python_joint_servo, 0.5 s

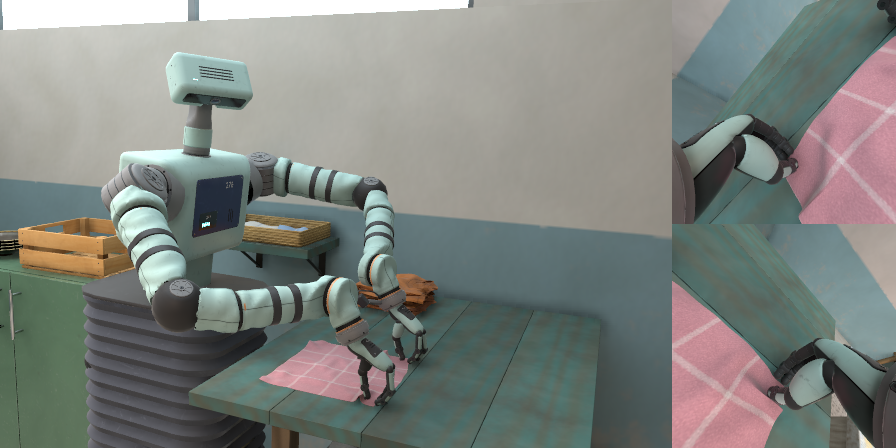R joints 50 39 -49 90 56 -87 82, 562 -162 812, -9 1 -100, 99 -5 -9, 12, tips 13 27 104, 17 51 105, 3 52 105. L joints 87 34 -100 85 68 -64 107, 554 58 812, -10 0 -100, -100 1 10, 6, tips 14 -32 102, 17 -51 104, 4 -51 104. Torso joints 248. Base. Camera 944 -1212 1324, -40 90 -16, 91 41 3
right.servo_j([0.879, 0.681, -0.861, 1.577, 0.983, -1.511, 1.436])
right.gripper.move(0.012)
right.move_thumb(0.013, 0.027, 0.104)
right.move_index(0.017, 0.051, 0.105)
right.move_middle(0.003, 0.052, 0.105)
left.servo_j([1.513, 0.589, -1.738, 1.486, 1.180, -1.118, 1.871])
left.gripper.move(0.006)
left.move_thumb(0.014, -0.032, 0.102)
left.move_index(0.017, -0.051, 0.104)
left.move_middle(0.004, -0.051, 0.104)
torso.move(0.248)
base.move(0.000, 0.000, 0.000)

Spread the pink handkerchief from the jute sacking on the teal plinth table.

right.servo_j([0.881, 0.679, -0.861, 1.570, 0.984, -1.507, 1.431])
right.gripper.move(0.017)
right.move_thumb(0.013, 0.026, 0.105)
right.move_index(0.018, 0.055, 0.106)
right.move_middle(0.003, 0.055, 0.106)
left.servo_j([1.512, 0.586, -1.738, 1.480, 1.183, -1.115, 1.865])
left.gripper.move(0.016)
left.move_thumb(0.013, -0.026, 0.104)
left.move_index(0.018, -0.055, 0.106)
left.move_middle(0.004, -0.054, 0.106)
